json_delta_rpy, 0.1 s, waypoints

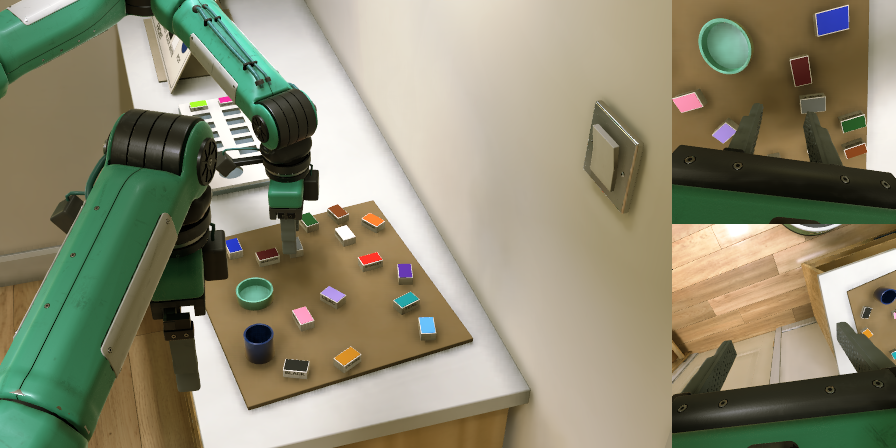R 438 -246 328, 0 0 -100, 0 100 0, 110. L 569 207 74, 1 1 -100, 16 99 1, 45. Camera 505 -909 974, 9 78 -62, 99 -13 -1

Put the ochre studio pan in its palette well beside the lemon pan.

{"right": {"position": {"x": -0.6, "y": 0.8, "z": 0.3}, "rotation": {"roll": 0.0, "pitch": -0.1, "yaw": 0.0}}, "left": {"position": {"x": 26.3, "y": -93.2, "z": -1.0}, "rotation": {"roll": -0.2, "pitch": 0.2, "yaw": -21.7}}}
